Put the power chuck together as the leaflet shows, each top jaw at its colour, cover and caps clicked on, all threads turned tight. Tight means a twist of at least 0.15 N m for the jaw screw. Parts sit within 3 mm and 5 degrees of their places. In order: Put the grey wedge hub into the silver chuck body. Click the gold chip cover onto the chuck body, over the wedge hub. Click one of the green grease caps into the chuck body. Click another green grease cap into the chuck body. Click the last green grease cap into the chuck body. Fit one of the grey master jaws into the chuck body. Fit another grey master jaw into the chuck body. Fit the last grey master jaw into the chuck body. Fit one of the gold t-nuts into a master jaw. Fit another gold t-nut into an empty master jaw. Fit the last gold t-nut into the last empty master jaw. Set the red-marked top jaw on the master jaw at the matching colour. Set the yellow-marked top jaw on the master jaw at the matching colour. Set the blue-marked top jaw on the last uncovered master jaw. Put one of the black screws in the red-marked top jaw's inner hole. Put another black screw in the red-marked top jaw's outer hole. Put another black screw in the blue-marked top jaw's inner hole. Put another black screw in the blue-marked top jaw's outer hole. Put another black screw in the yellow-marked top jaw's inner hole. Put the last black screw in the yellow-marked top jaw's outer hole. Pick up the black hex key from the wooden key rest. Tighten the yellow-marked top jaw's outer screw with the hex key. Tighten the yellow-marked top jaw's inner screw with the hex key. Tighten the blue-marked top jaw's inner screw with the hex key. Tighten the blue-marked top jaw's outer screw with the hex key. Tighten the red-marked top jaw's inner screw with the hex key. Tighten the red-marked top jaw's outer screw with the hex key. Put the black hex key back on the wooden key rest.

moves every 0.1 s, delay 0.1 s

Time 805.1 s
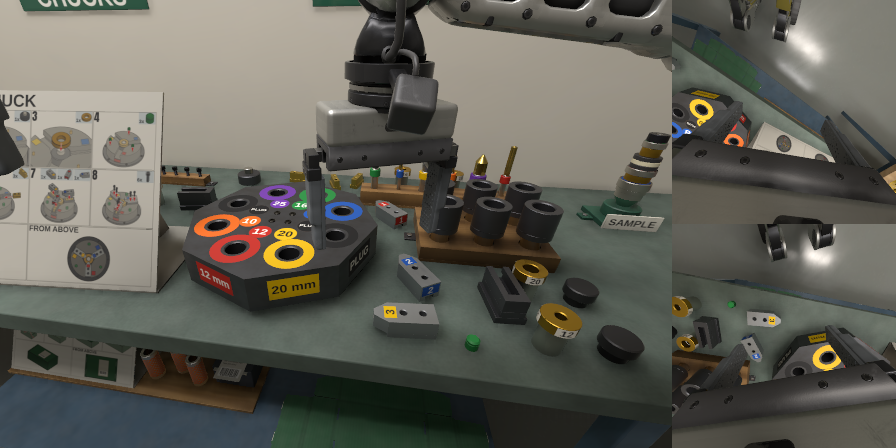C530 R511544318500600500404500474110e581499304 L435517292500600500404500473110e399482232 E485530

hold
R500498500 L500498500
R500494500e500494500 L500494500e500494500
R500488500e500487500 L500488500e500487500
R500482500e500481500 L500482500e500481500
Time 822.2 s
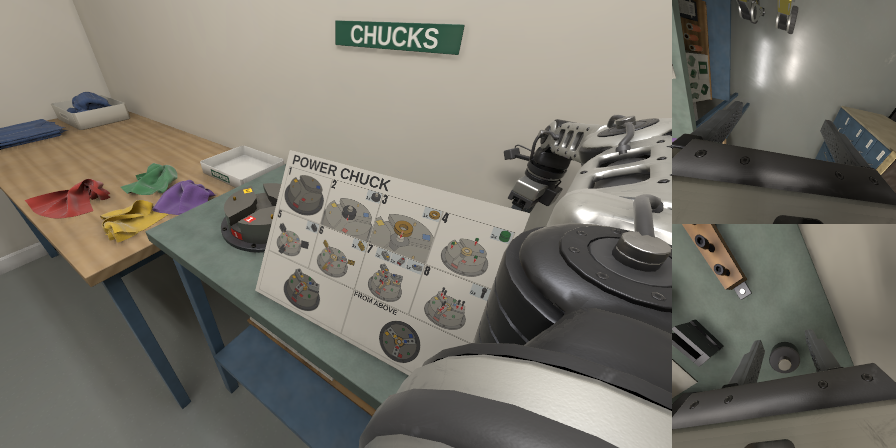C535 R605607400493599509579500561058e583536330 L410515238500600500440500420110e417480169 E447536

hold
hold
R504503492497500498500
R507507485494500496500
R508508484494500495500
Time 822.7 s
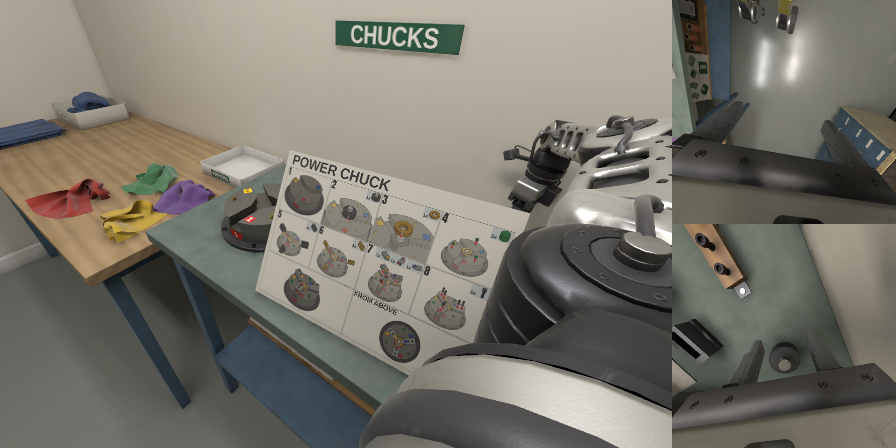C535 R606608399494599508578500562058e583536329 L410515238500600500440500420110e417480169 E447536

R507507486495500495500
R504504492496500497500
R501501497
R499500500500500500500
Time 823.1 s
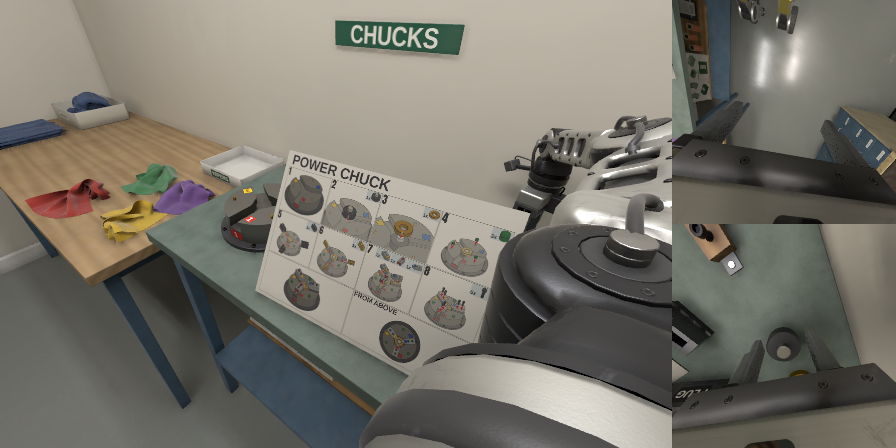C535 R609610393500600500579500562058e584535329 L410515238500600500440500420110e417480169 E447536

hold
hold
hold
hold
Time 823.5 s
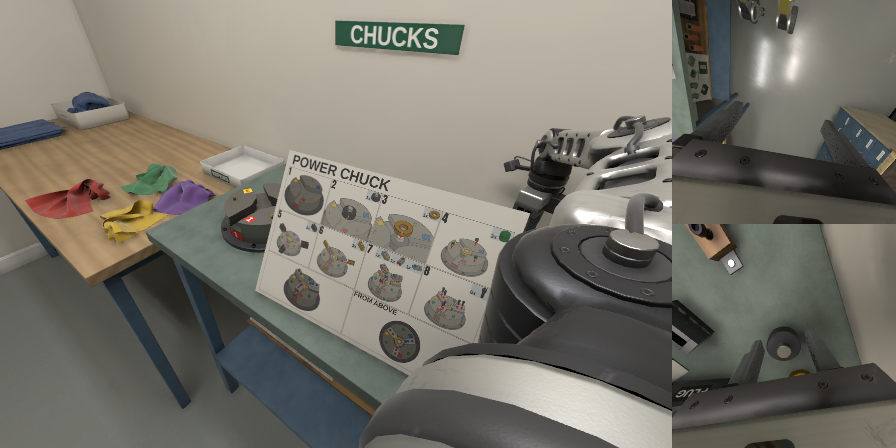C535 R609610393500600500579500562058e585535328 L410515238500600500440500420110e417480169 E447536

R503500493
R507500486
R509499484
R506499487
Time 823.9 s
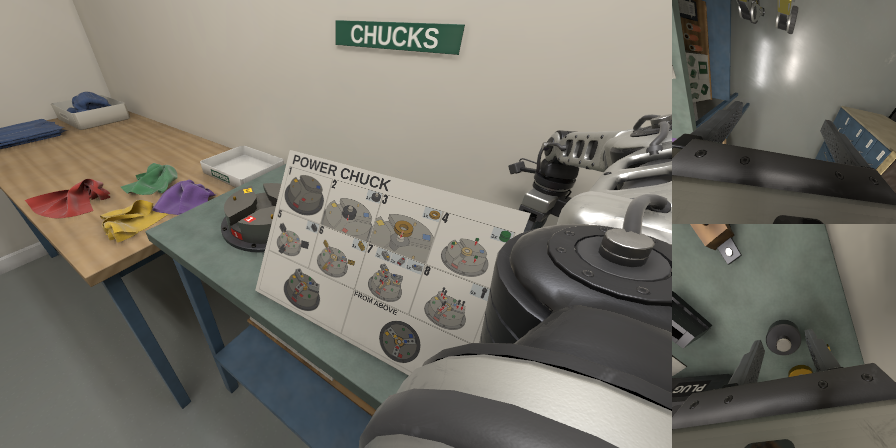C535 R611610389500600500579500562058e588534325 L410515238500600500440500420110e417480169 E447536

R503500492
hold
hold
hold
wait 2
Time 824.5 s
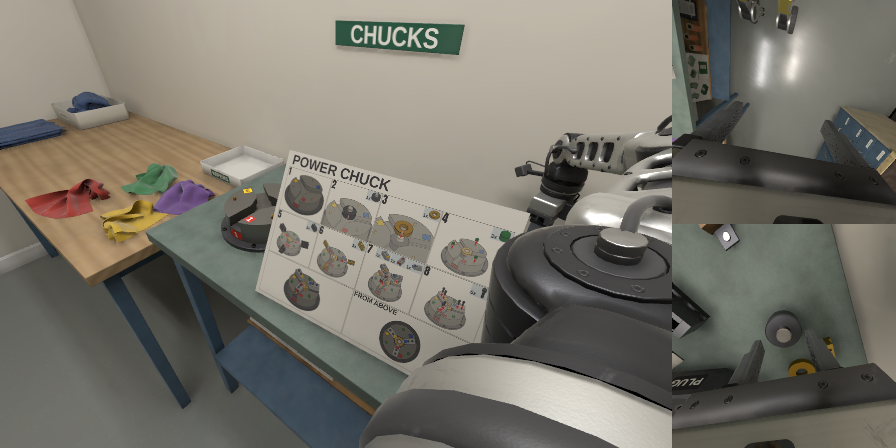C535 R612610386500600500579500562058e591533321 L410515238500600500440500420110e417480169 E447536

hold
R500506500500500500488
R499513501
R499516501
R500513500
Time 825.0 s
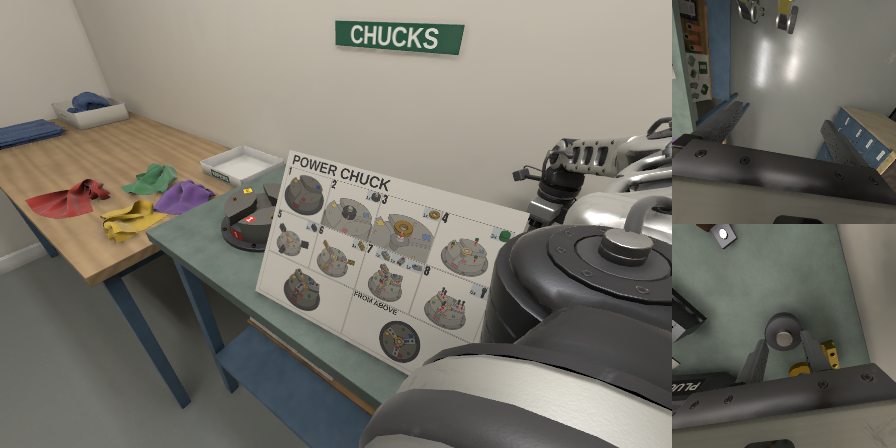C535 R612614387500600500579500562046e590534322 L410515238500600500440500420110e417480169 E447536

R500507500
hold
R500500500
R500500500500500500460
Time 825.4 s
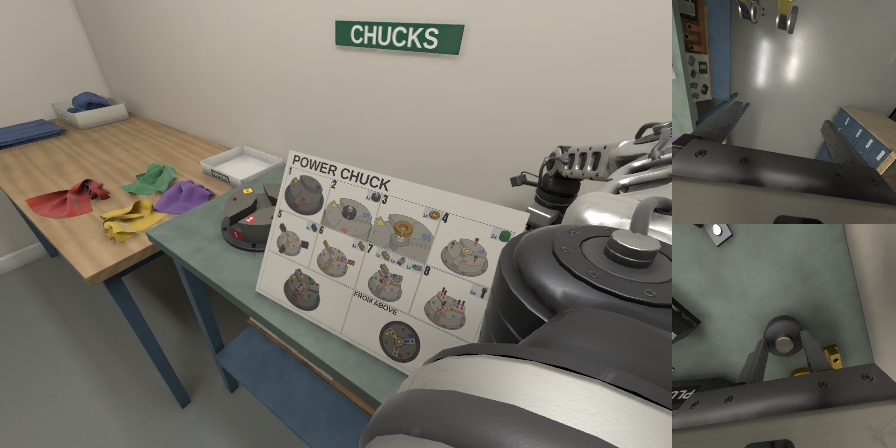C535 R612617387500600500579500562046e589535323 L410515238500600500440500420110e417480169 E447536

R501500500500500500460
R500500500500500500469
hold
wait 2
R499490500
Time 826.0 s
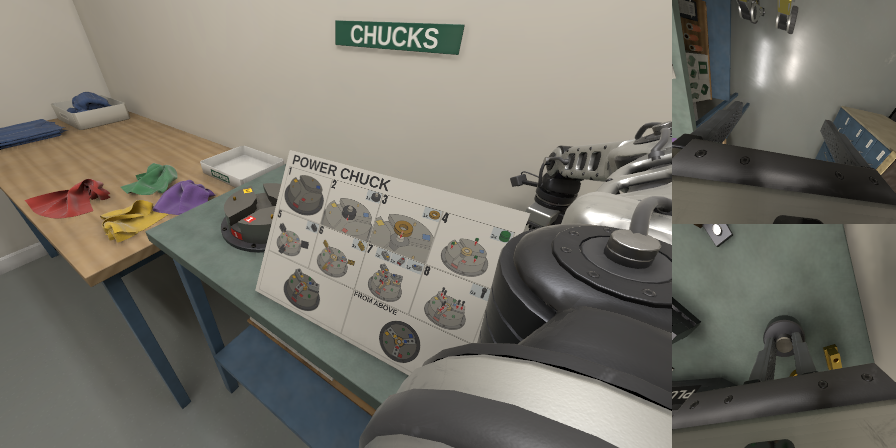C535 R612617387500600500579500562024e589535323 L410515238500600500440500420110e417480169 E447536

R494480500500501500500
R477476501
R458476504500502500500
R445477506500502500500
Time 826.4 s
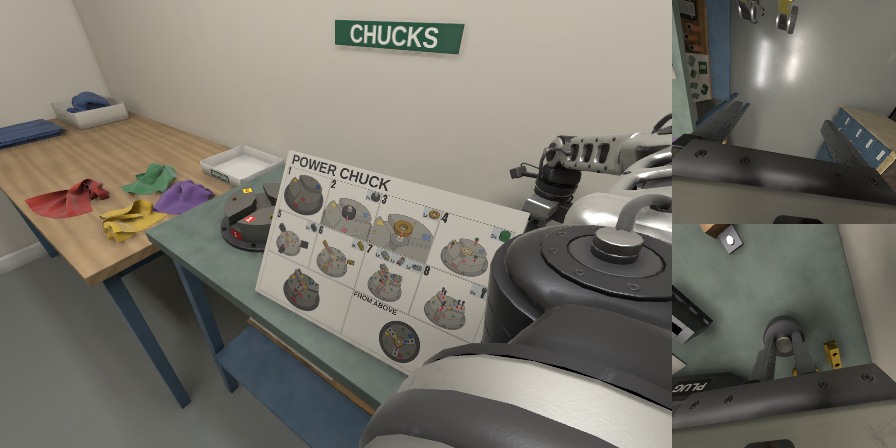C535 R607611387500600500579500561024e591531320 L410515238500600500440500420110e417480169 E447536

R441478505500503500500e501493498
R439479503e499497501
R439479502500502501500e496499505
R442483501500503501500
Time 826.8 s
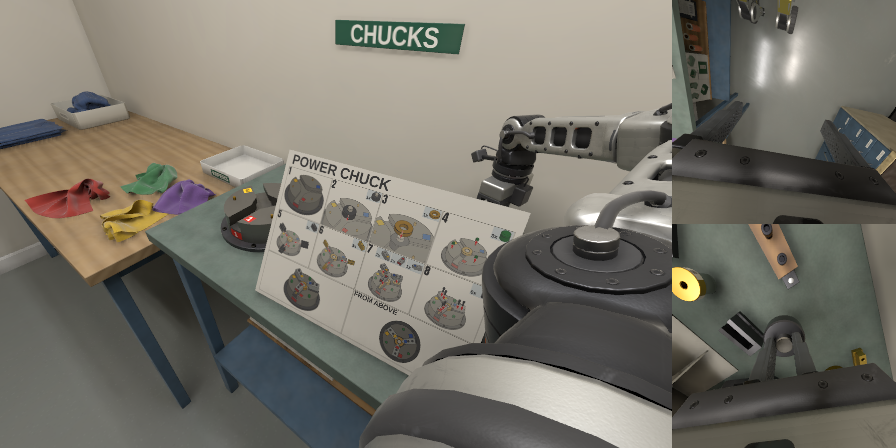C535 R583602389501600500581499559024e592528320 L410515238500600500440500420110e417480169 E447536

R447487501
R461492500500502500500
R474495500
R488497500
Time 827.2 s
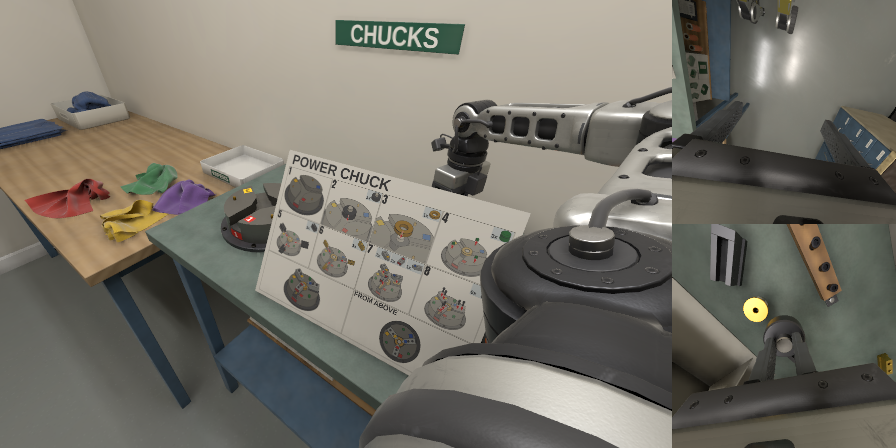C535 R560597389501600500583499556024e588528324 L410515238500600500440500420110e417480169 E447536

R496497500
hold
hold
B501500501
B509500505
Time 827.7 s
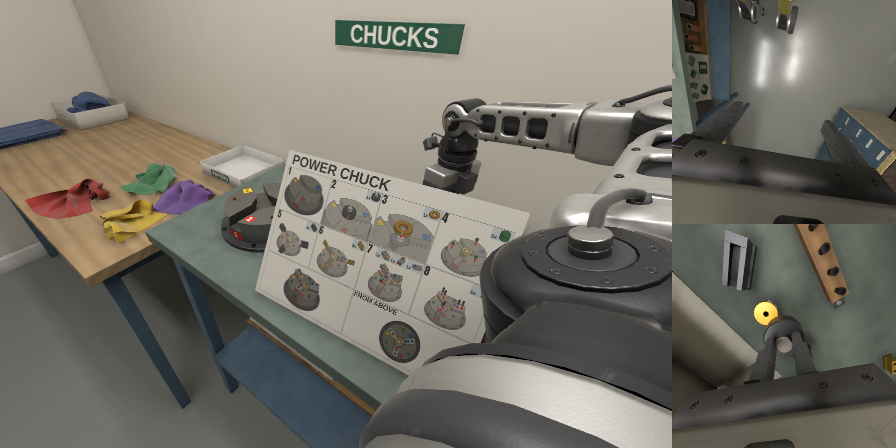C535 R558596389500600500583500556024e587528325 L410515238500600500440500420110e417480169 E447536

B524500512
B540501519
R496499501500500500500 B550501524
B552501525
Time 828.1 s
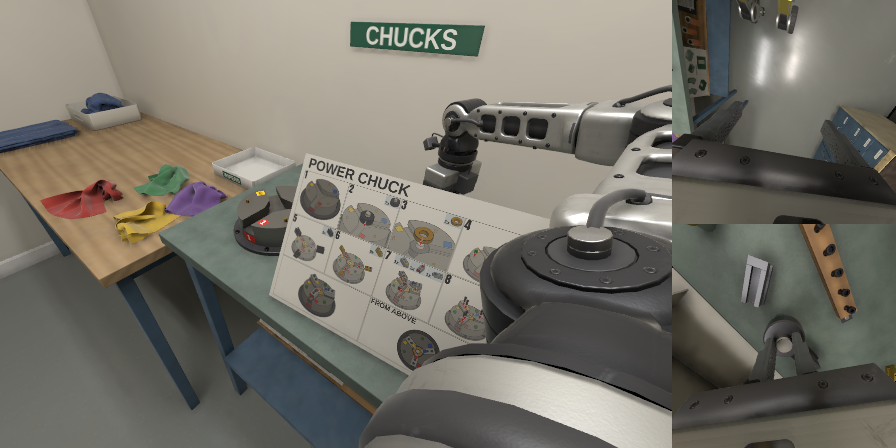C535 R558596389500600500583500556024e587528325 L410515238500600500440500420110e417480169 E447536

R500498499 B546501523
B533501516
R502497499 B516500508
B509500499
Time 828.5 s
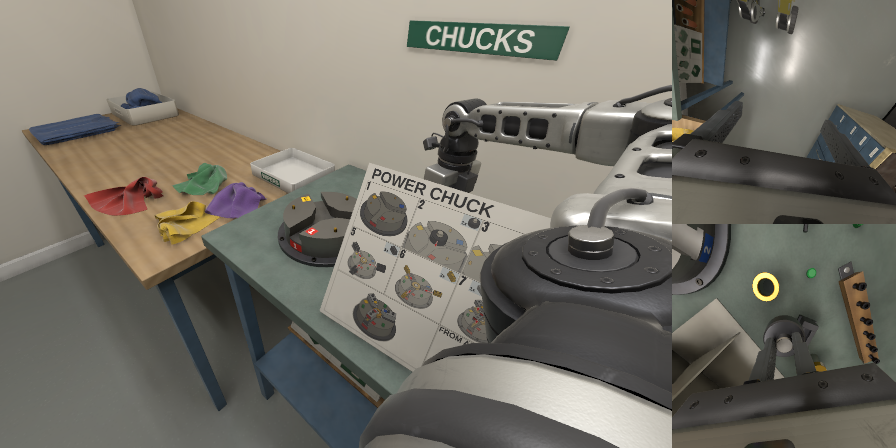C535 R558597389500600500583500555024e588528324 L410515238500600500440500420110e418480169 E447536

B518500490
B535500483
B548499479
B553499478
